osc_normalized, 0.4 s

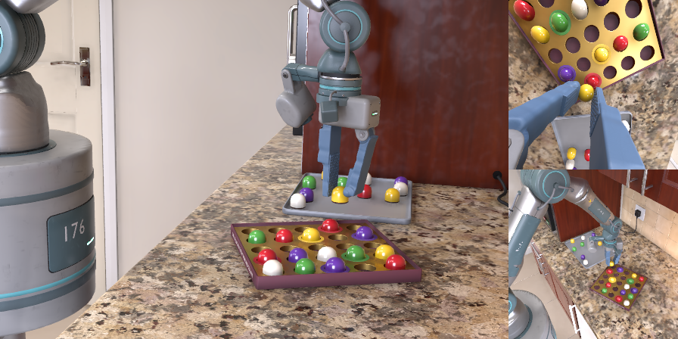R 558 102 78, -2 0 -100, -95 32 2, 23. Camera 727 -977 361, -26 94 -23, 96 27 2

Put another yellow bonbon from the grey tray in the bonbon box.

[0.222, -0.563, -0.008, 0.017, -0.006, 0.002, 0.49]
